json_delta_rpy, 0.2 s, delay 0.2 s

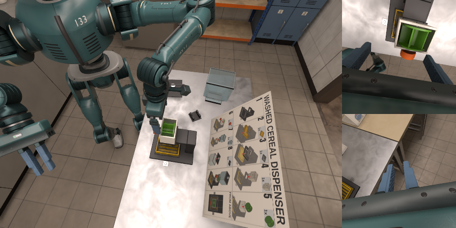R 530 -139 258, 74 7 -67, 9 -100 0, 20. L 465 217 211, 4 4 -100, 86 -52 1, 110. Base. Camera 746 146 708, -48 19 -86, 36 93 0

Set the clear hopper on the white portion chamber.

{"left": {"position": {"x": -20.6, "y": 50.9, "z": 0.8}, "rotation": {"roll": 3.6, "pitch": -2.5, "yaw": -1.4}}}
